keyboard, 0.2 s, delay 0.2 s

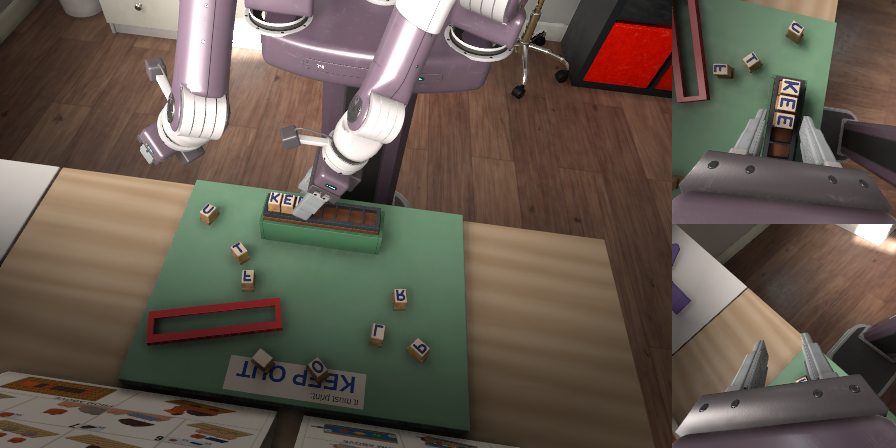R -254 583 572, -47 75 46, 70 0 71, 48. L -19 644 520, -43 90 6, 14 0 99, 48. Base. Camera 765, 4 81 59, 100 -5 0

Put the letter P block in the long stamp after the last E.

L> d20 r7 s24 q5 j2
